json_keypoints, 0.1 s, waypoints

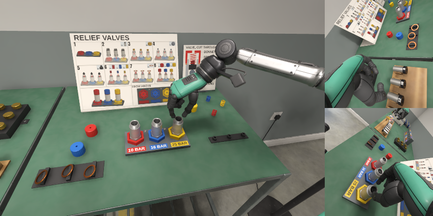R 474 -239 106, 1 4 -100, 17 98 4, 10, tips 15 29 124, 15 65 126, 7 44 74, -10 40 66, -22 39 60. L 521 361 152, 0 0 -100, -51 86 0, 13, tips 17 -27 107, 17 -67 108, 6 -43 74, -10 -41 66, -22 -40 59. Base. Head -22 31. Camera 150 -33 433, 71 -32 -63, -37 -93 6
{"right": {"points": [472.3, -243.3, 226.3, 470.9, -253.8, 105.8, 476.2, -223.9, 106.9], "thumb": [14.9, 28.9, 124.4], "index": [15.1, 65.0, 125.8], "middle": [6.7, 43.6, 73.7], "ring": [-9.6, 40.0, 66.0], "little": [-21.6, 38.6, 59.8]}, "left": {"points": [521.7, 360.9, 272.2, 513.0, 374.9, 152.2, 529.8, 346.3, 152.2], "thumb": [17.2, -27.0, 106.6], "index": [17.2, -67.0, 107.9], "middle": [6.3, -43.4, 73.8], "ring": [-9.6, -40.7, 65.7], "little": [-21.7, -39.6, 59.2]}, "base": [0.0, 0.0, 0.000], "head": [-0.380, 0.539]}

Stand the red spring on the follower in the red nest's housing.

{"right": {"points": [471.6, -243.7, 229.7, 470.8, -254.0, 109.2, 476.2, -224.5, 110.4], "thumb": [14.9, 29.0, 124.4], "index": [15.0, 64.9, 125.7], "middle": [6.6, 43.8, 73.6], "ring": [-9.7, 39.3, 65.9], "little": [-21.4, 38.6, 59.9]}, "left": {"points": [522.1, 360.3, 272.3, 513.1, 374.6, 152.3, 530.3, 345.4, 152.3], "thumb": [17.1, -26.0, 106.6], "index": [17.0, -66.8, 107.9], "middle": [6.3, -43.6, 73.2], "ring": [-9.6, -40.8, 64.3], "little": [-21.5, -39.6, 59.3]}, "base": [0.0, 0.1, 0.000], "head": [-0.378, 0.539]}
